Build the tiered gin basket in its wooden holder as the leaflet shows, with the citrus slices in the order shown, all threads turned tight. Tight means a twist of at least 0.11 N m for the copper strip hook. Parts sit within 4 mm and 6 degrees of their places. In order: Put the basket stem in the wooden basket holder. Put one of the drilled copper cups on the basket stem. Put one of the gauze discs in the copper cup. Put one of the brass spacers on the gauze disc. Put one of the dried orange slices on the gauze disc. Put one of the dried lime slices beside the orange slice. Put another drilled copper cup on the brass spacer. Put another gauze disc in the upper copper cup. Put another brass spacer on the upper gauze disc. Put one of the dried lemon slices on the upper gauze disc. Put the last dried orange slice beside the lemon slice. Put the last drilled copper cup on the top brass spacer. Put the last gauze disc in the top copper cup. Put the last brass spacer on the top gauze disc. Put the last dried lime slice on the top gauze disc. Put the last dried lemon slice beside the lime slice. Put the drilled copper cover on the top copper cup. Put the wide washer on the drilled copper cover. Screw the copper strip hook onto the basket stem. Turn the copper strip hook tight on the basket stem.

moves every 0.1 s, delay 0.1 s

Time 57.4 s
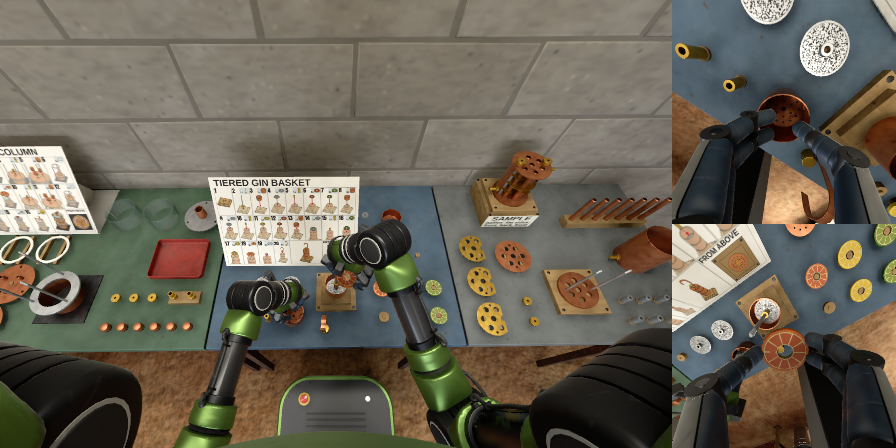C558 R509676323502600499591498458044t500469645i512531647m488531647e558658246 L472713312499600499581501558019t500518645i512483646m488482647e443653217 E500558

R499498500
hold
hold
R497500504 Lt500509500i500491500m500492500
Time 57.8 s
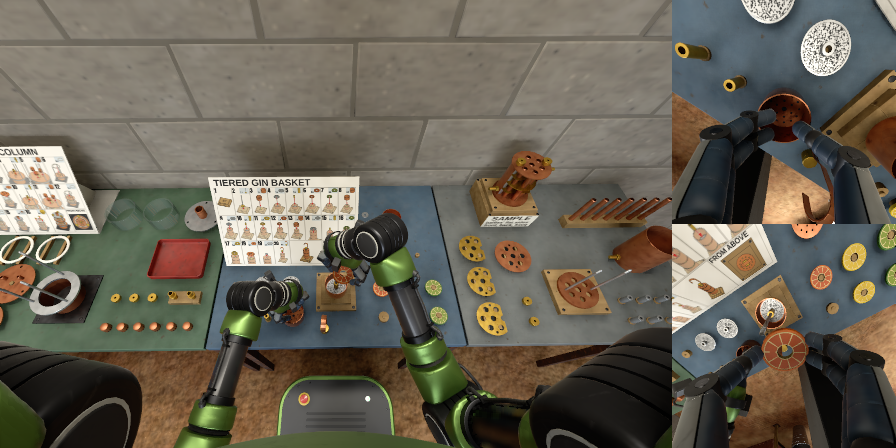C558 R507675325501600499591499459044t500469645i512531647m488531647e557658248 L472714312499600500581501558019t500518645i512483646m488482647e443653218 E500558

R494501509 Lt500517500i500483500m500483500
R490502513 Lt500524500i500476500m500476500
R489503515 Lt500521500i500479500m500479500
R490503513 Lt500513500
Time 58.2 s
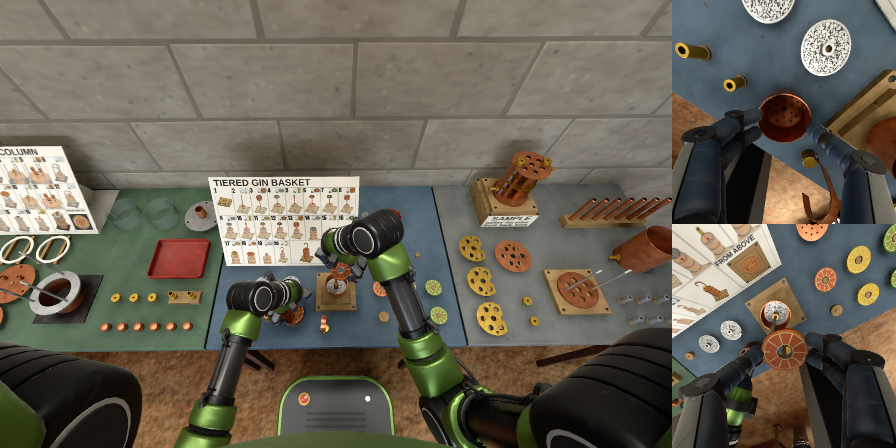C558 R505676328501600499591499459044t500469645i512531647m488531647e556657251 L472714312499600500581501558057t500538646i512464647m488464647e443653218 E500558

R493504509
R497512504500500500500
R499522501
R500533499
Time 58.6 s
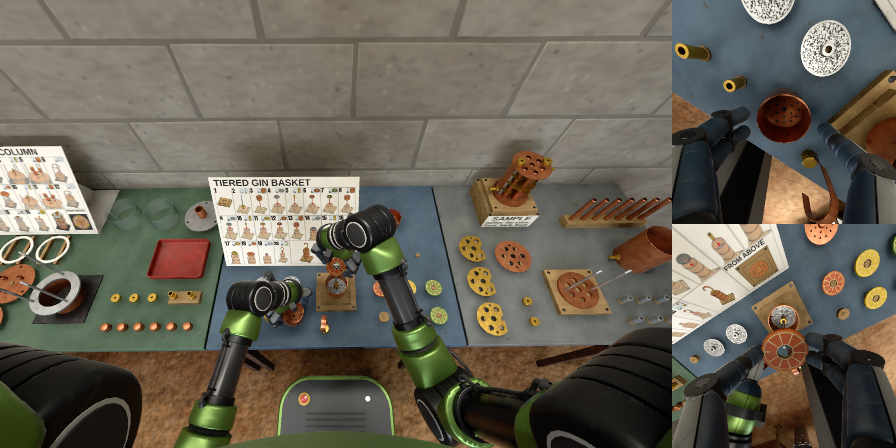C558 R503678331501600499591499459044t500469645i512531647m488531647e554657254 L472714312499600499581501558074t500546646i512455647m488455647e443653217 E500558

R500539499
R501542499
R501542499
R501539499
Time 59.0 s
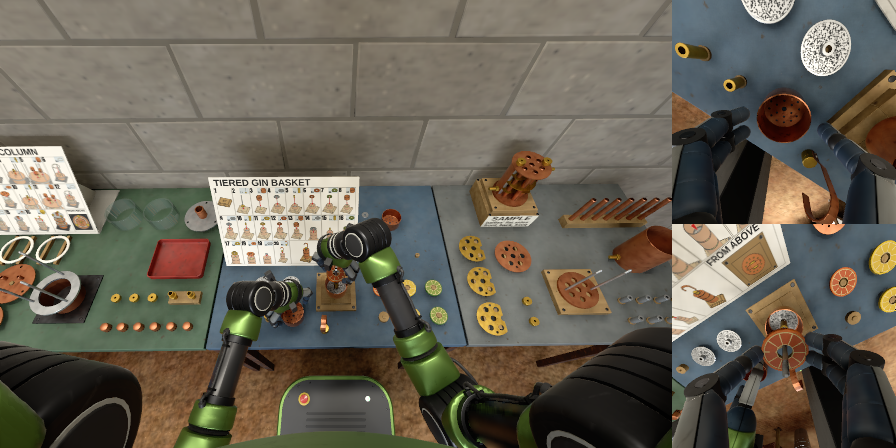C558 R503691331501600499591498459044t500469645i512531647m488531647e556657251 L472714312499600500581501558075t500546646i512455647m488455647e443653217 E500558

R500534499
R501523498
hold
hold
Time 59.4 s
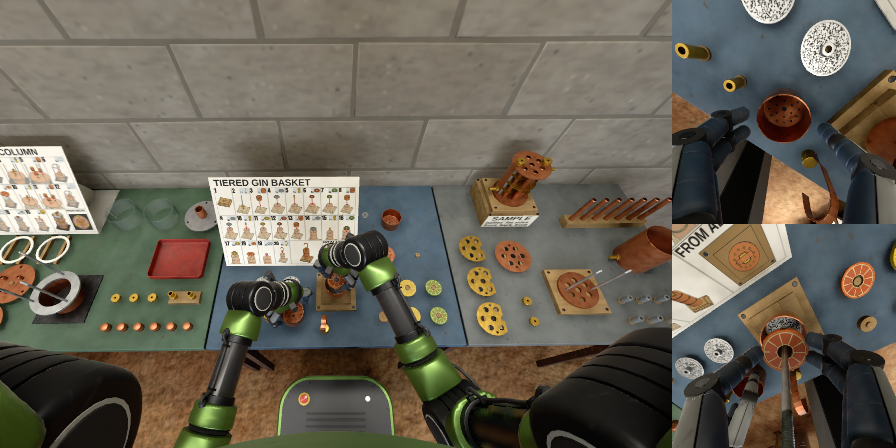C558 R503701331501600499591498459044t500469645i512531647m488531647e557657248 L472714312499600500581501558075t500546646i512455647m488455647e443653217 E500558

R500500499
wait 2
Rt500503499i500497499m500497499
Rt500499500i500499500m500499500
Rt500499500i500502500m500502500
Rt500498500i500503500m500503500
Rt500497500i500504500m500504500
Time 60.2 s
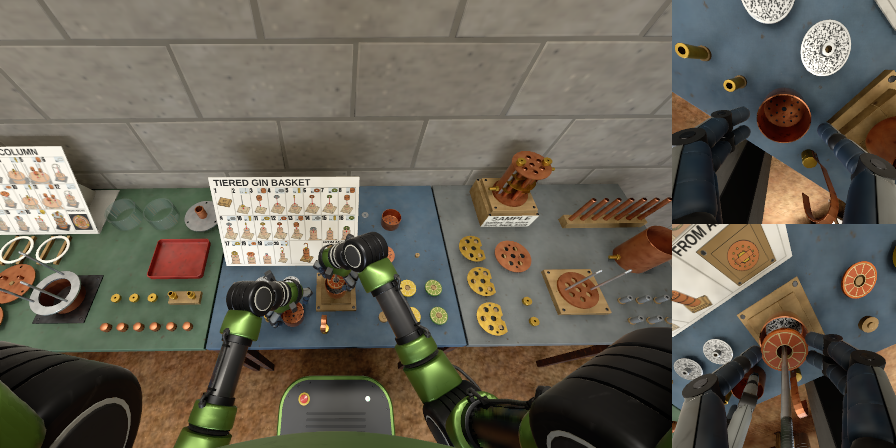C558 R503702331501600499591499459047t500467646i512532647m488532647e557657248 L472714312499600500581501558075t500546646i512455647m488455647e443653218 E500558

Rt500493500i500507500m500507500
Ri500505500m500505500
hold
hold
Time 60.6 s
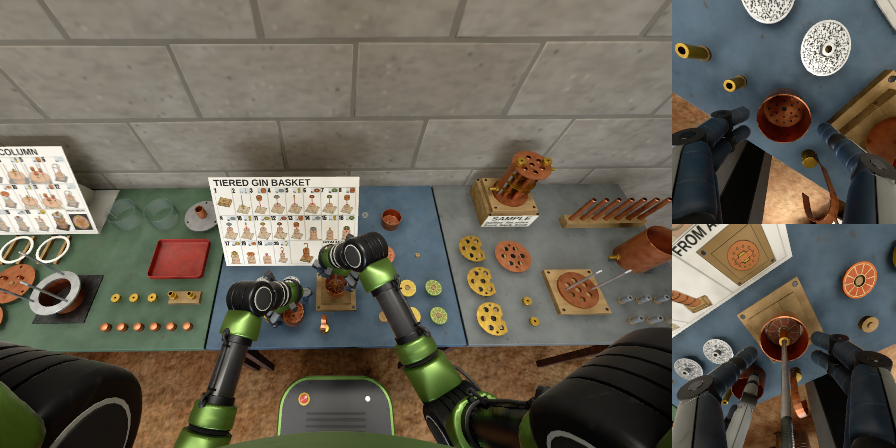C558 R503702331501600499591499459060t500461646i512538647m488538647e557657248 L472714312499600499581501558075t500546646i512455647m488455647e443653217 E500558

hold
R501496502
R504488507
R514487512500501500500
R529493514
R545504508500502500500
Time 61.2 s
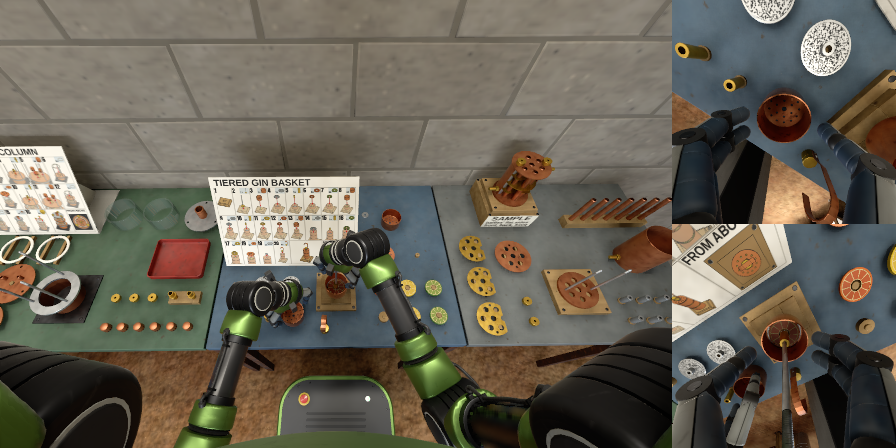C558 R504699333501600499591499459060t500461646i512538647m488538647e557657249 L472714312499600500581501558075t500546646i512455647m488455647e443653218 E500558

R556511497500502500500
R561515485500502500500
R563515478500502499500
R562516475500502499500
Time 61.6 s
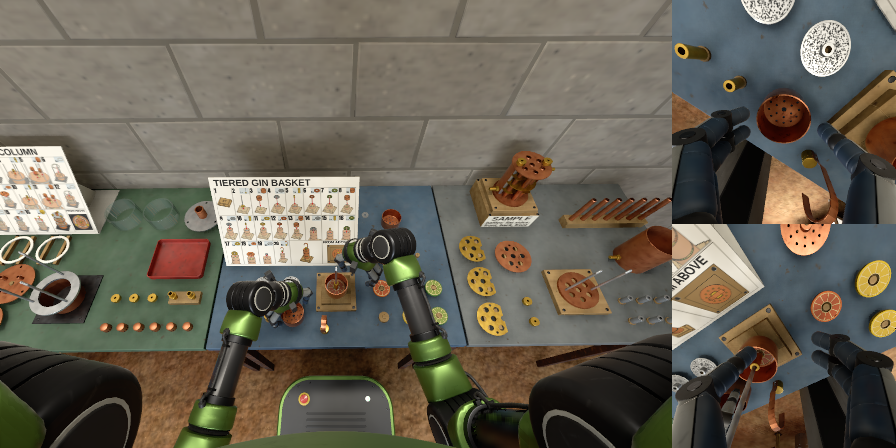C558 R521702333500600499590499457060t500461646i512538647m488538647e559657244 L472714312499600499581501558075t500546646i512455647m488455647e443653217 E500558

R562516475500502499500
R562517475500502499500
R563517476501502499500
R563517475500502499500
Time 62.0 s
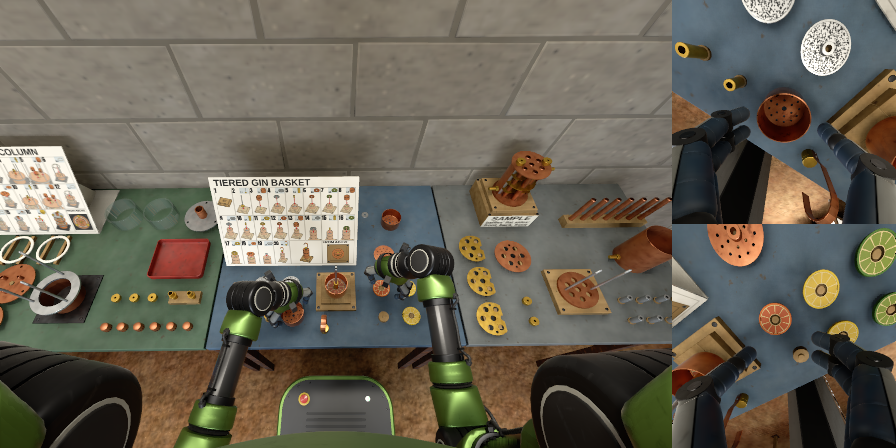C558 R541707326501600499589499455060t500461646i512538647m488538647e559657233 L472714312499600500581501558075t500546646i512455647m488455647e443653218 E500558

R563517475500502499500
R561517475500502499500
R559516477500502499500
R552514479
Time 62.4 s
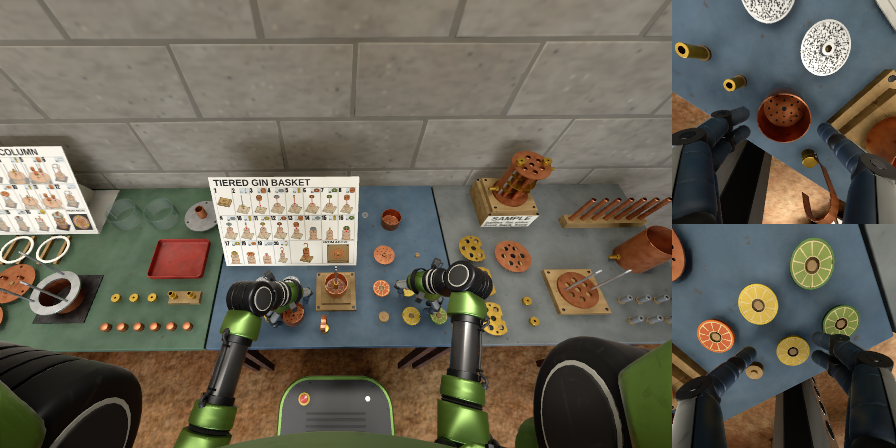C558 R561713318500600500588500453060t500461646i512538647m488538647e553655227 L472714312499600500581501558075t500546646i512455647m488455647e443653218 E500558

R542511483
R529507488500501499500
R516504494
R507502497
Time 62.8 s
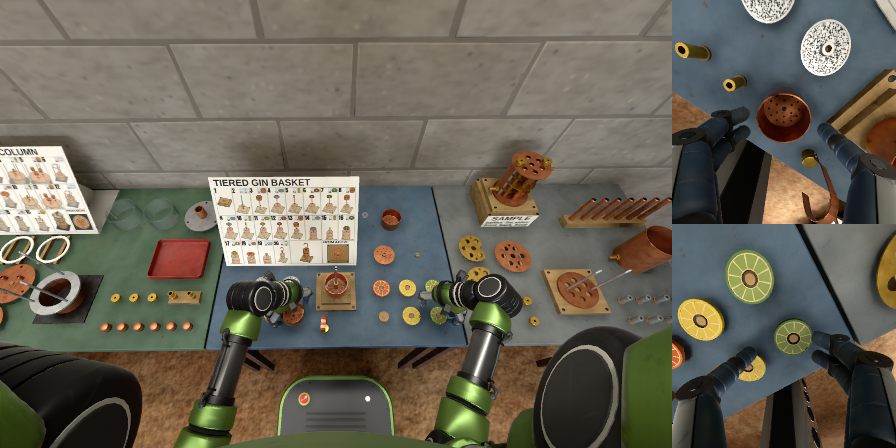C558 R576717313500600500588500452060t500461646i512538647m488538647e549656229 L472714312499600500581501558075t500546646i512455647m488455647e443653218 E500558

hold
hold
hold
R500504500t500503500i500497500m500497500
R500508500499500500500t500504500
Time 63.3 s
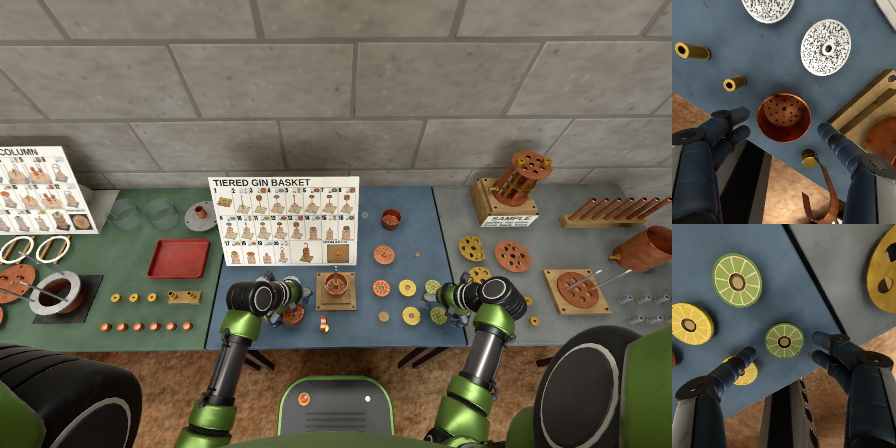C558 R578717312501600500587499451060t500461646i512538647m488538647e548656230 L472714312499600500581501558075t500546646i512455647m488455647e443653218 E500558

R500512499t500503500
R500513499t500503500i500497500m500497500
R500512499t500500499i500499500m500499500
R500510500t500499500
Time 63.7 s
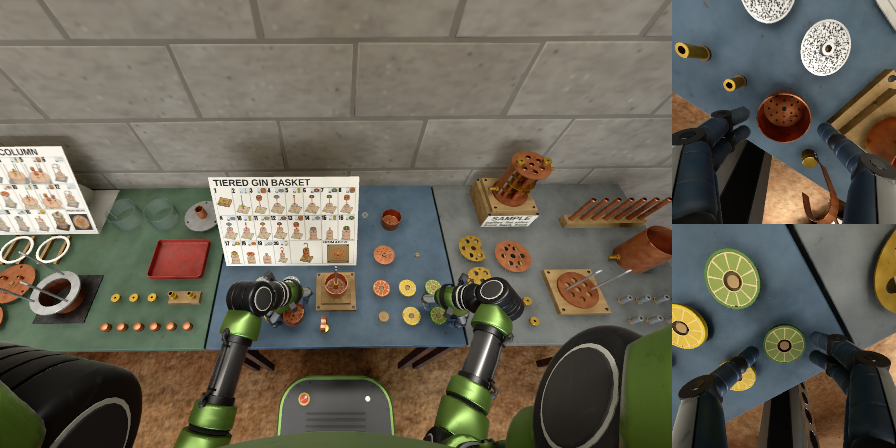C558 R578721312501600499587499451054t500464646i512535647m488535647e549656230 L472714312499600500581501558075t500546646i512455647m488455647e443653218 E500558

Rt500499500i500501500
R500503500
hold
hold
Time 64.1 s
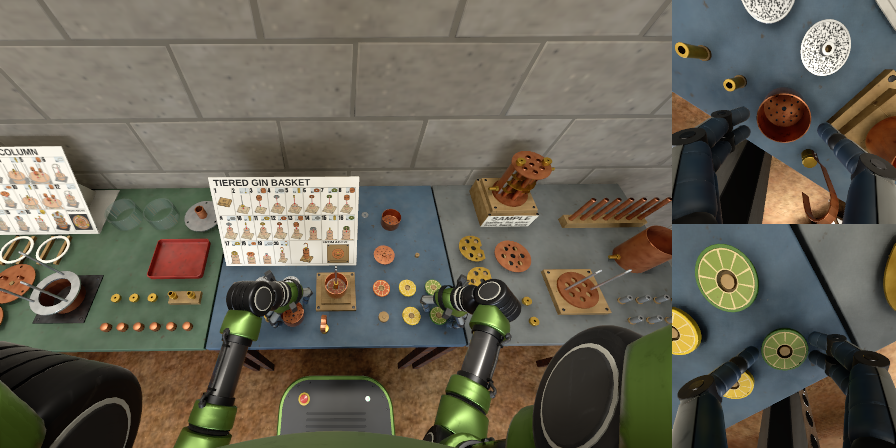C558 R578723312501600499587499451054t500463645i512535647m488535647e549656231 L472714312499600500581501558075t500546646i512455647m488455647e443653218 E500558

hold
Rt500504500i500496500m500496500
Rt500505500i500495500m500495500
Rt500505500i500495500m500495500
Rt500505500i500495500m500495500
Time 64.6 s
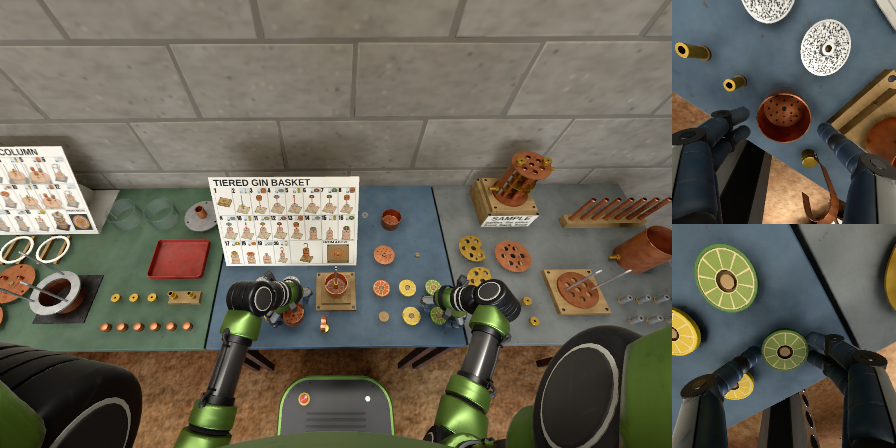C558 R578723312501600499587499451048t500467645i512532647m488532647e549656231 L472714312499600500581501558075t500546646i512455647m488455647e443653218 E500558

Rt500499500i500499500m500499500
Rt500503499i500498499m500497499
Rt500507499i500495499m500495499
hold
R500498499t500507499m500495499
R499487499i500495499m500494499
